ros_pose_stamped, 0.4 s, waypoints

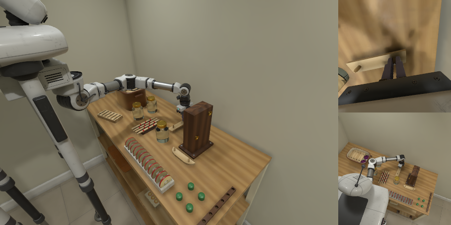R 786 -225 838, 0 0 -100, 99 -12 0, 9. Base. Camera 73 -778 1456, 61 60 -53, 68 -73 -4
pose: {position: {x: 0.7857, y: -0.2246, z: 0.8383}, orientation: {x: 0.748, y: 0.664, z: 0.001, w: 0.002}}
gripper: {position: 0.0087}
base: {forward: 0.0000, left: 0.0000, turn_left: 0.000}

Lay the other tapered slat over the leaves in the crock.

pose: {position: {x: 0.7850, y: -0.1990, z: 0.8961}, orientation: {x: 0.748, y: 0.664, z: 0.000, w: 0.001}}
gripper: {position: 0.0002}
base: {forward: 0.0000, left: -0.0001, turn_left: 0.000}
